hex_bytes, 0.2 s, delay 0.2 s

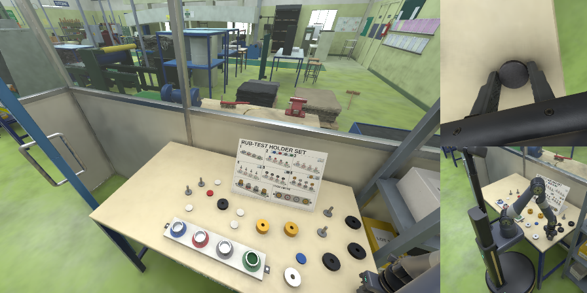R 503 741 132, 0 100 0, 93 0 -38, 37. Base. Camera 753, 0 61 80, 100 0 0

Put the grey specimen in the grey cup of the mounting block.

8047FC7D7800800800AD8800800800
